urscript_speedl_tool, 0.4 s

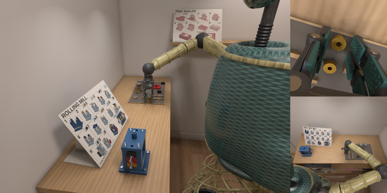R 20 577 1162, 0 100 0, -99 0 12, 36. Base. Camera 624, -1 44 90, 100 1 0

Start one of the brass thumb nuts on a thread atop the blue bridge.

speedl(in_tool([0.000, -0.002, 0.034, 0.00, 0.00, 0.00]), a=5)
rq_move(174)
set_base([0.000, 0.000, 0.000])
